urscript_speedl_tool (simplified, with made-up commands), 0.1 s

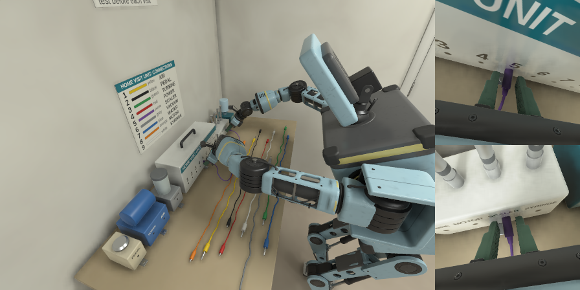R 14 682 1201, -58 78 25, 38 -1 93, 27. L -118 680 859, -53 77 37, 37 -19 91, 26. Base. Camera 729, -5 56 83, 100 9 0

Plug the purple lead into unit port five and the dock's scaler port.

right: speedl(in_tool([0.000, 0.000, 0.000, 0.00, 0.00, 0.00]), a=5)
right: rq_move(193)
left: speedl(in_tool([0.000, 0.000, 0.000, 0.00, 0.00, 0.00]), a=5)
left: rq_move(194)
set_base([0.000, 0.000, 0.00])
